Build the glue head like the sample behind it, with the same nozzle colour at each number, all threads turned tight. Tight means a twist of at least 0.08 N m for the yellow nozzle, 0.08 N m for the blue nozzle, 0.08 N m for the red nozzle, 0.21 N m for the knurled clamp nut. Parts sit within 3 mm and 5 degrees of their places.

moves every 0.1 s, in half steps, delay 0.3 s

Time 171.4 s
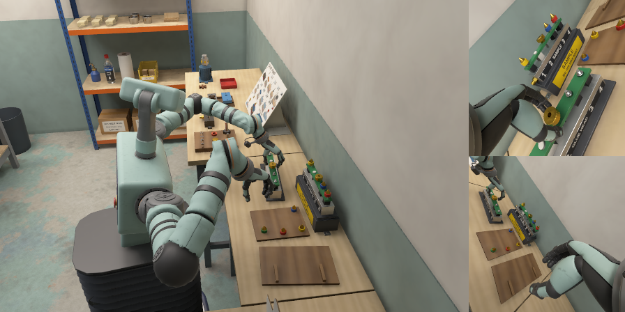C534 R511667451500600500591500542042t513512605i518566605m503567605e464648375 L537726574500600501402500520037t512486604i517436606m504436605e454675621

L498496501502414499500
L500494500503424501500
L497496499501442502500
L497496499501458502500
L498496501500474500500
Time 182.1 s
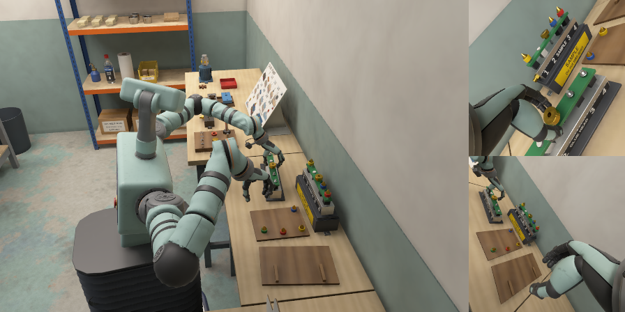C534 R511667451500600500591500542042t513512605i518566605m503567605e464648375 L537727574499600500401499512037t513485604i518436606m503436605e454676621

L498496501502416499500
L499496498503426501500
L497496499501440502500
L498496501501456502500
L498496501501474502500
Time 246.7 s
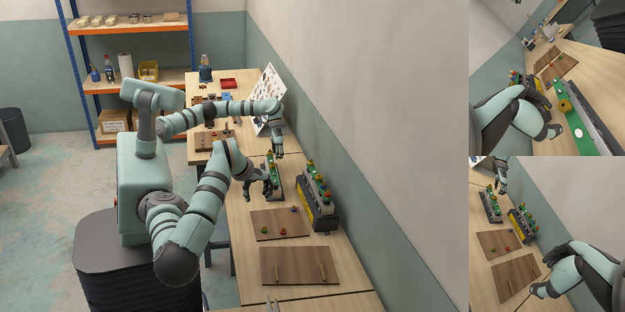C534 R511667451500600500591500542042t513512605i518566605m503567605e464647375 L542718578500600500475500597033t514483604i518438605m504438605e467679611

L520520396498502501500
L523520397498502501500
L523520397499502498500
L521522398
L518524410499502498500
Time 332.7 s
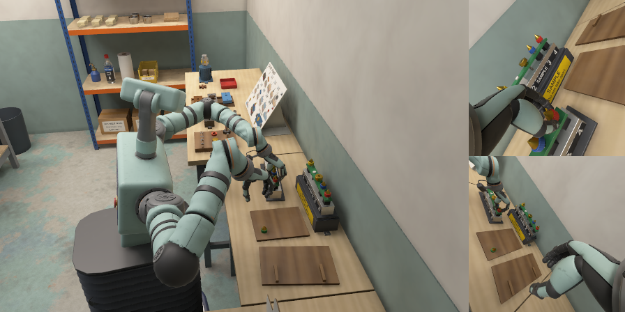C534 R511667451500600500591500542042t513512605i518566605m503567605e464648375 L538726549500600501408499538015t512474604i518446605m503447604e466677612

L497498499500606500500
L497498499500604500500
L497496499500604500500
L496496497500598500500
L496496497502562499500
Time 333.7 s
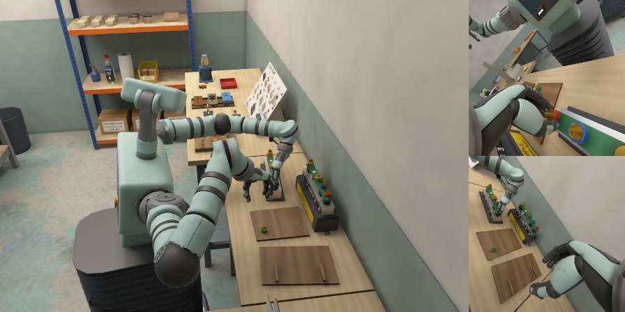C534 R511667451500600500591500542042t513512605i518566605m503567605e464648375 L538726549500600499545501589016t513475604i518446605m503448604e482684590

L496496500502492499500t500501500i500499500m500499500
L498496501500474500500t500501500m500498500
L496496502500452500500t500501500i500498500m500497500
L496498502500430500500t500502500i500497500m500497500
L496498502500412500500t501503500i500496500m500496500
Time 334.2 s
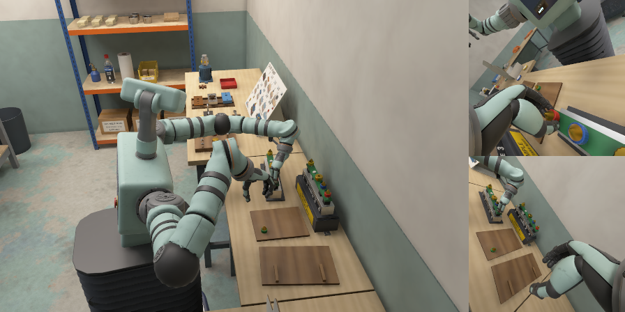C534 R511667451500600500591500542042t513512605i518566605m503567605e464648375 L538726549500600500543500590017t513477604i518446605m503448604e482684591

L496498502500404500500t501503500
L496498502499404498500i500498500m500498501
L496496502499406498500t500501500m500498501
L498496501497406499500i500499500
L497496499498406501500
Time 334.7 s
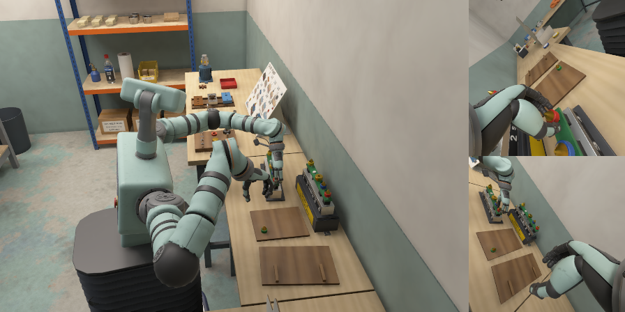C534 R511667451500600500591500542042t513512605i518566605m503567605e464648375 L538727549500600501475499597025t513480605i518442605m503443604e471685606

L497498499500406500500
L498498501500404500500
L498496501499404498500
L500496500499404498500
L500496500502404499500
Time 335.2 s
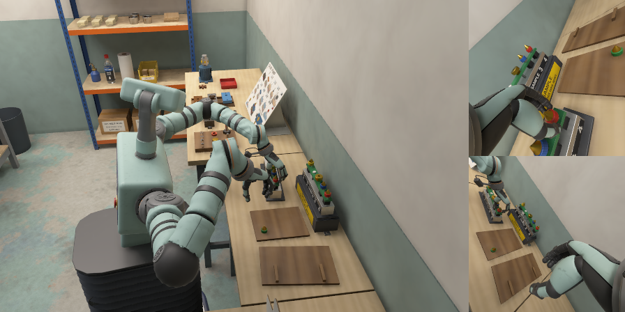C534 R511667451500600500591500542042t513512605i518566605m503567605e464648375 L538727549499600500409499541028t513481605i518440605m503441605e466676612

L498496501503412501500
L498496501502424499500
L498496501502440499500
L498496501501458502500
L496496502501474502500
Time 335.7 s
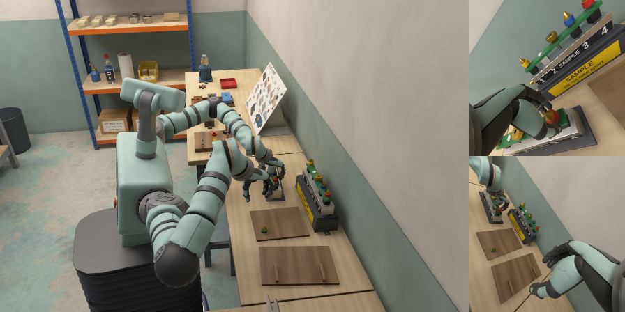C534 R511667451500600500591500542042t513512605i518566605m503567605e464648375 L538727549500600500410500456028t513481605i518440605m503441605e476670601

L496498502500486500500
hold
L498496501500498500500
hold
hold
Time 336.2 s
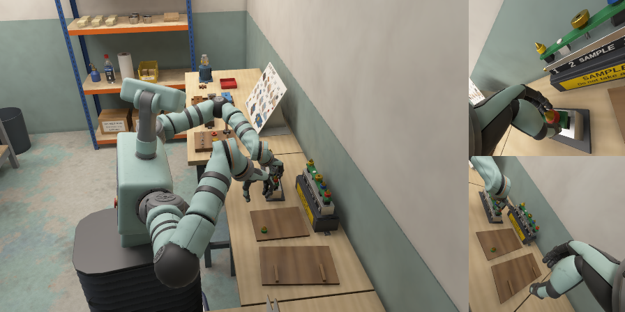C534 R511667450500600500591500542042t513512605i518566605m503567605e464648375 L538726549500600500432500427028t513481605i518440605m503441605e481665593

L496498502
hold
Lt500494500i499505500m500504500
hold
L498498501500502500500i500505500m500505500
Lm500502500
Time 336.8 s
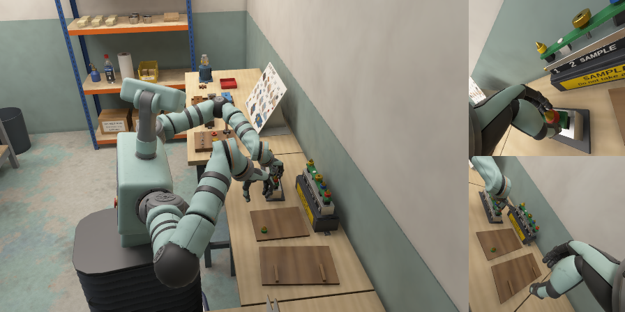C534 R511667450500600500591500542042t513512605i518566605m503567605e464648375 L538726549500600500432500426028t513481605i518440605m503441605e481665592

L496496502500502500500t500496499i500503499
L496496502500504500500t501492497i500505498m501501499
L498498501500508500500t500494498i500504498m501500499
L498498501500516500500t500493499i500505499m500501500
L498496501500540500500m500501500
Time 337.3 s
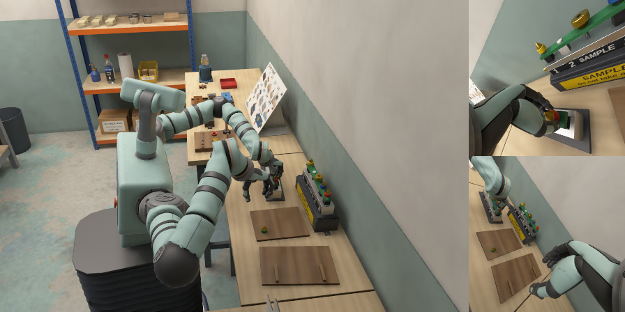C534 R511667450500600500591500542042t513512605i518566605m503567605e464648375 L538726549500600500431500427018t513476605i518445605m503446605e481665593

L496496502498574501500t501493499
L497498504497596499500t501492498i499506499m500502500
L497498504499602498500t501491497i499507498m500503499
L496498502499604498500t500490497i499507498m500503499
L498498501498604501500t499489497i499508498m500503499
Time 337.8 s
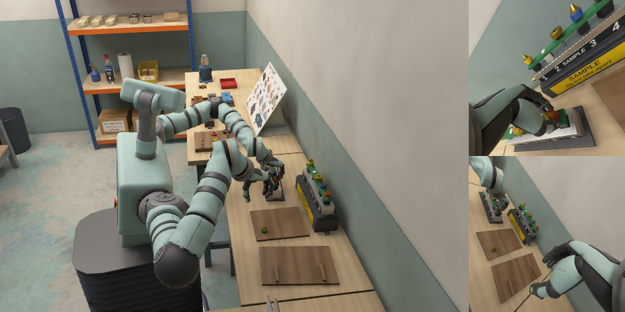C534 R511667450500600500591500542042t513512605i518566605m503567605e464648375 L538726549499600500407499462016t513474605i518445605m503446605e476670600

L499498503498604501500t499490497
L499498503497604499500
L501498502497602499500
L500498500497602499500
L500498500498604501500
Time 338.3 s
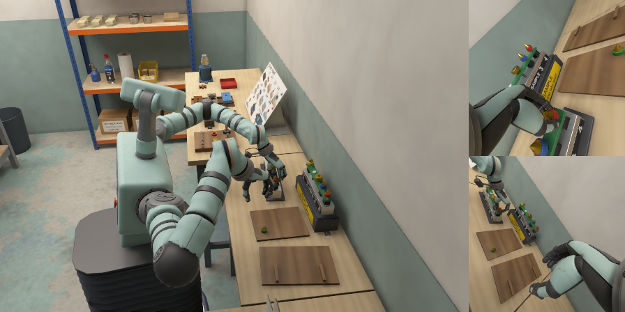C534 R511667451500600500591500542042t513512605i518566605m503567605e464648375 L538727549499600501417499556016t514474604i517445605m503446605e466678612

L500498500498604501500
L499498498500604500500
L499496498500604500500
L497496499500582500500
L496498497500540500500
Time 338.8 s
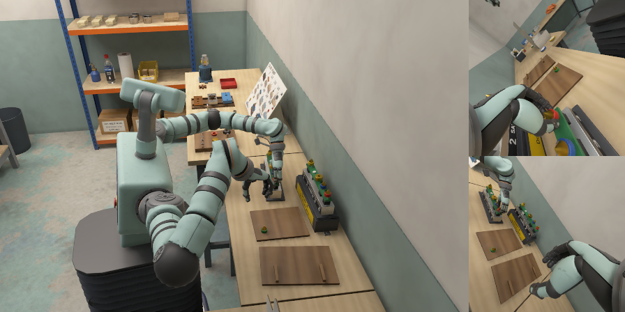C534 R511667451500600500591500542042t513512605i518566605m503567605e464648375 L538727549500600500500500600015t514474604i517445606m503446605e473686604

hold
L497496499t498490497
hold
hold
L497496499500498500500t499495499i500504499m500502500
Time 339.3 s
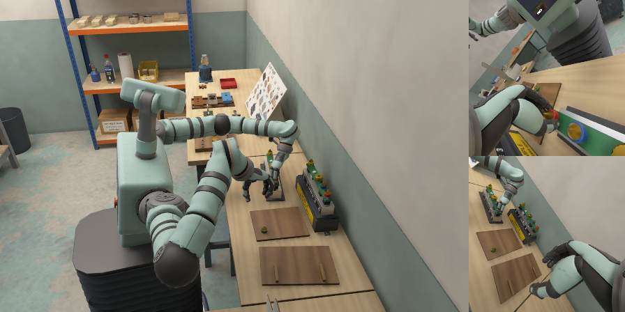C534 R511667451500600500591500542042t513512605i518566605m503567605e464648375 L538727549500600500545500589016t514474604i517446605m503447605e482685590

L497496499500490500500t500499500i500500501m500500501
L497498499500472500500t500501500i500499500m500499500
L497498499500452500500t500501500i500498500m500498500
L498498501500430500500t500501499i500498499m500497499
L496498502500412500500t500502500i500497500m500496500
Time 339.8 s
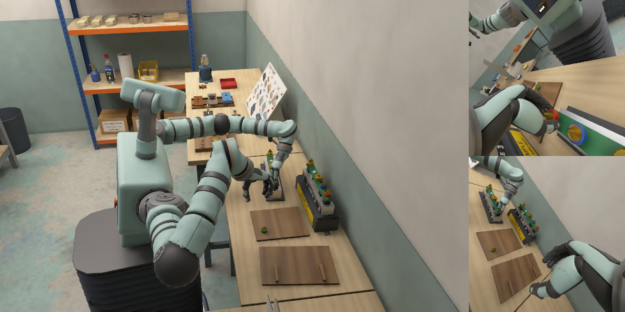C534 R511667451500600500591500542042t513512605i518566605m503567605e464648375 L538727549500600500540500592018t514476605i517445606m503446606e482685591

L495496503499406498500t500504500i500496500m500496500
L496496502499406498500t500505500i500497500
L498498501498406501500t499503500m500498500
L497498499498406501500
L497498499499404498500
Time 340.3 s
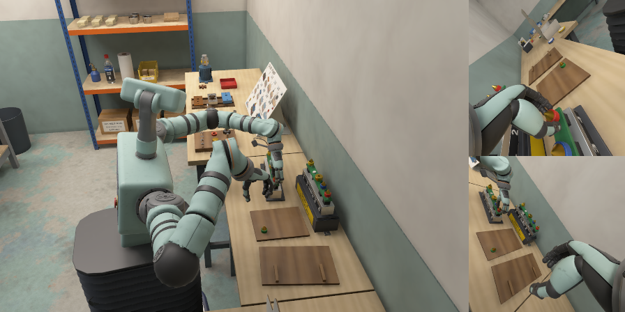C534 R511667451500600500591500542042t513512605i518566605m503567605e464648375 L538727549500600501467499594026t514479605i517441606m503442605e471686606

L498496501499404498500
L498496501500404500500
L498496501500404500500
L500496500499404498500
L500496500502406499500
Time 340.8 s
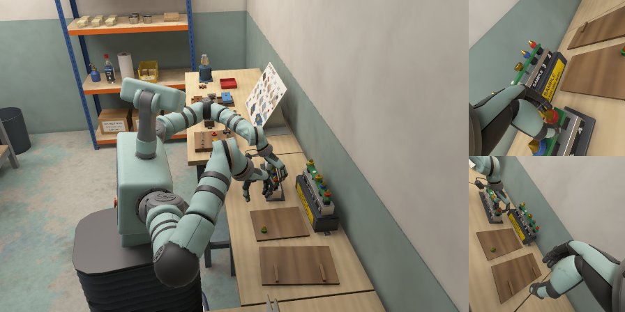C534 R511667451500600500591500542042t513512605i518566605m503567605e464648375 L538727549499600500405499532029t513482605i518440606m503440605e466677612

L498496501502414499500
L498496501502424499500
L498496501503440501500
L498496501501456502500
L496496502500474500500
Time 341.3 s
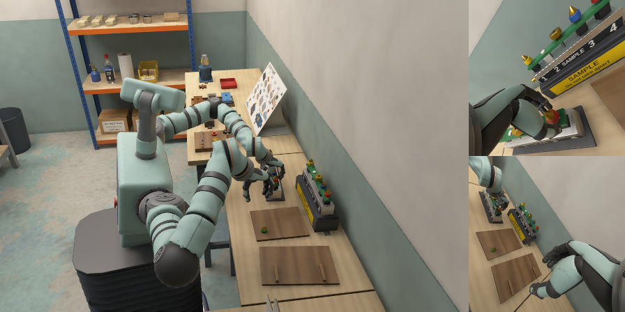C534 R511667451500600500591500542042t513512605i518566605m503567605e464648375 L538727549501600500413500450029t513482605i518440606m503440605e476671601

L496496502500486500500
hold
hold
hold
hold
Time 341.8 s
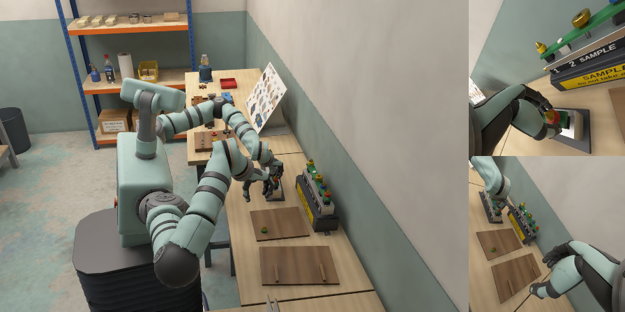C534 R511667451500600500591500542042t513512605i518566605m503567605e464648375 L538727549500600500432500426029t513482605i518440606m503440605e481666593

L498498501
L499500503
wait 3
Lt500494500i500506500m501505500
hold
L496496502500502500500t500494500i500506500m500505500
Lt500497500i500502500m500502500
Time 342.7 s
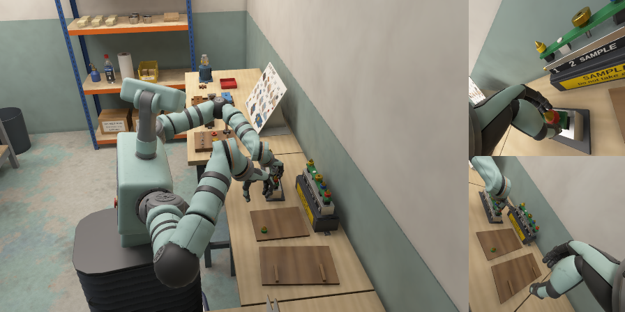C534 R511667451500600500591500542042t513512605i518566605m503567605e464648375 L538727549500600500432500426029t513482605i518440606m503440605e481667593

L498498501500502500500t500496499i500503499
L498498501500504500500t500492497i500505498m500501499
L496496502500512500500t501490497i500507498
L496496502500526500500m500501499
L498498501500556500500t501490498i500508498m500502500
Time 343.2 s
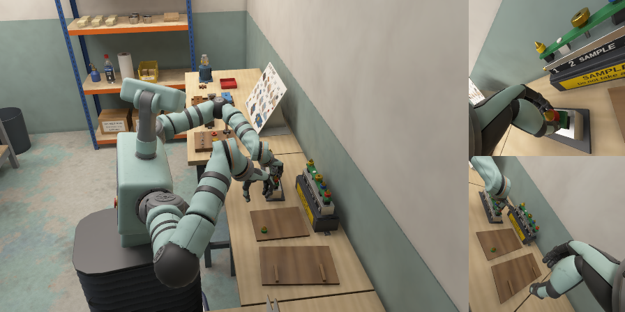C534 R511667450500600500591500542042t513512605i518566605m503567605e464648375 L538727549500600500431500427019t513477605i518446606m504446605e481667593

L498498501499586498500m500502500
L497496504497600499500t501489497i499509497
L496496502498604501500
L498498501500604500500t501488497i499510497m500503499
L498498501499604498500t501489497i500511497
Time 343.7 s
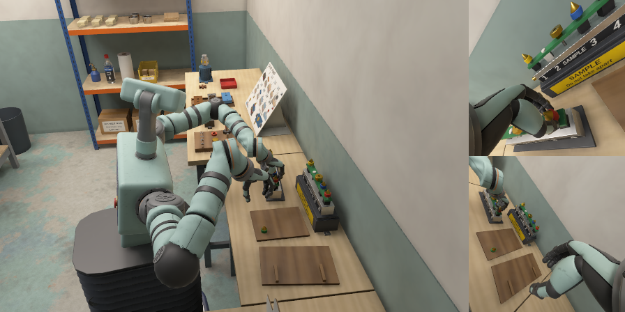C534 R511667451500600500591500542042t513512605i518566605m503567605e464648375 L538727549500600500408500462016t512475604i518446605m503447604e475672602

L498496501497604499500
L498496501498604501500
L498496501498604501500
L497496499498604501500
L497496499498604501500
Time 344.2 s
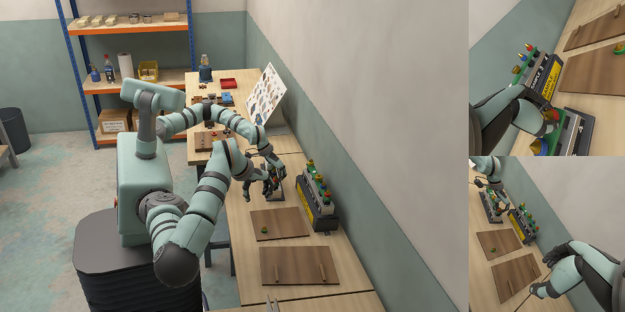C534 R511667451500600500591500542042t513512605i518566605m503567605e464648375 L538727549500600501417499556015t513474604i518446606m503448604e465679613

L496496500498604501500
L496496500499604498500
L496496500499596498500t496490497i499512496
L496496500502560499500
L496496500502522499500
